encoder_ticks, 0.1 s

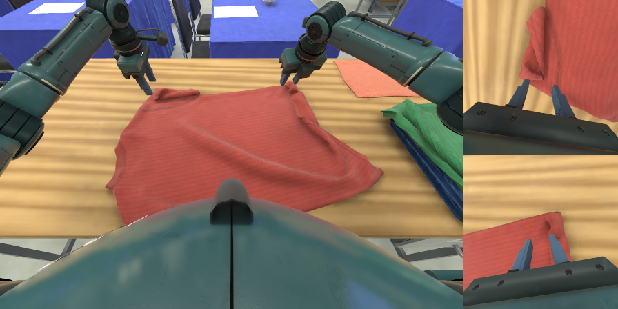R joints 82 32 -79 73 68 -73 31, 650 -186 870, 42 6 -91, 19 -98 2, 34. L joints 71 31 -53 68 59 -97 -63, 619 255 876, 20 -1 -98, -98 0 -20, 45. Torso joints 298. Base. Head 0 54. Camera 102 0 1216, 59 0 -81, 0 -100 0
2980,2412,1149,2879,2823,1216,2396,34,2858,2402,1447,2826,2719,943,1326,45,298,0,0,2048,2048,2662

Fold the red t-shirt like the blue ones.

2980,2408,1150,2864,2822,1219,2392,34,2858,2399,1446,2818,2717,948,1323,45,298,0,0,2048,2049,2662
